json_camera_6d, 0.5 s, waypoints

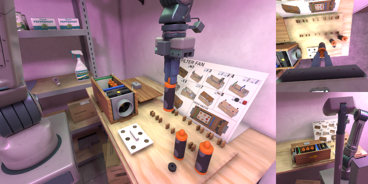R 103 -42 402, 4 90 43, 49 35 -79, 15. Base. Camera 416, -4 -90 -42
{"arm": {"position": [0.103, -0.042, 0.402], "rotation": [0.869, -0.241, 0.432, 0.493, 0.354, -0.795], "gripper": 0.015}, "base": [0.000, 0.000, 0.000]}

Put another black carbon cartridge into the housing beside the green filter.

{"arm": {"position": [0.034, -0.098, 0.462], "rotation": [0.869, -0.211, 0.447, 0.495, 0.348, -0.796], "gripper": 0.000}, "base": [0.000, 0.000, 0.000]}
